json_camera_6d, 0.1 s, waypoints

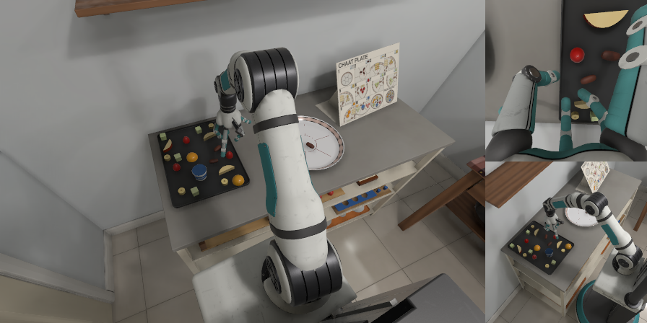R -54 -110 984, 1 61 79, -87 -38 30, 43, tips 0 -30 147, 113 -36 129, 17 24 146, -18 24 147, -110 -35 132. Base. Camera 1639, 0 -61 -79
{"arm": {"position": [-0.054, -0.110, 0.984], "rotation": [-0.486, 0.691, -0.535, -0.874, -0.381, 0.302], "gripper": 0.043, "thumb": [0.000, -0.030, 0.147], "index": [0.113, -0.036, 0.129], "middle": [0.017, 0.024, 0.146], "ring": [-0.018, 0.024, 0.147], "little": [-0.110, -0.035, 0.132]}, "base": [0.000, 0.000, 0.000]}

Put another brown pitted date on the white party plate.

{"arm": {"position": [-0.097, -0.112, 0.985], "rotation": [-0.603, 0.628, -0.492, -0.797, -0.477, 0.369], "gripper": 0.043, "thumb": [0.000, -0.030, 0.146], "index": [0.113, -0.036, 0.129], "middle": [0.018, 0.024, 0.146], "ring": [-0.017, 0.024, 0.146], "little": [-0.113, -0.036, 0.129]}, "base": [0.000, 0.000, 0.000]}
